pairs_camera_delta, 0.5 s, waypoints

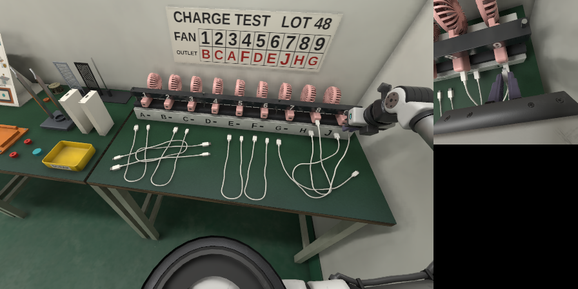R 451 -56 658, 7 19 98, 99 11 -9, 11. Base. Camera 1338, 0 -66 -75

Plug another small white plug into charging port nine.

position x=+3 y=-12 z=+11 rotation rx=+0.5 ry=-0.1 rz=+0.1 grip=-11 | base forward=+0 left=+0 turn_left=+0.0
